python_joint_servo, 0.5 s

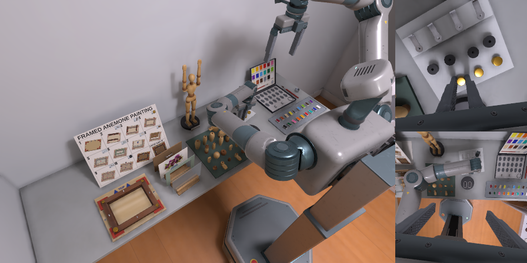R joints 138 18 -93 94 -43 98 -101, 442 -23 600, 0 0 -100, 0 -100 0, 128. L joints 69 3 -89 73 70 -84 69, 614 -78 20, 0 0 -100, -3 -100 0, 21. Torso joints 694. Base. Camera -166 722 1132, 55 -34 -76, -47 -88 5
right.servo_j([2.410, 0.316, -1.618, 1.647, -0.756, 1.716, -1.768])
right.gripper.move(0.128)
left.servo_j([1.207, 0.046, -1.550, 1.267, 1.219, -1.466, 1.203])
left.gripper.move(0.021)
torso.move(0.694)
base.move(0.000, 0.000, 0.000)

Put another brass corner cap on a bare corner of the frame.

right.servo_j([2.411, 0.316, -1.618, 1.648, -0.755, 1.716, -1.767])
left.servo_j([1.296, 0.138, -1.507, 1.442, 1.294, -1.562, 1.287])
left.gripper.move(0.000)
